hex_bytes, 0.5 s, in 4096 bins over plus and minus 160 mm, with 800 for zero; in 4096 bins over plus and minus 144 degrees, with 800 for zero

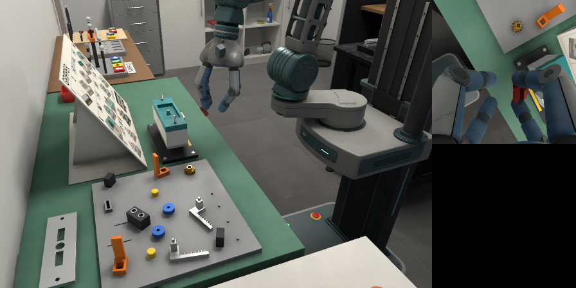R -4 359 781, -16 97 -21, -62 7 78, 37, tips 0 -27 157, 28 0 157, 0 28 158, -27 0 157. Base. Camera 1359, 0 53 85, 100 1 0

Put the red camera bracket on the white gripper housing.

772AD183074E8A7723DE18008008007F18008088007F2801800800800800800800
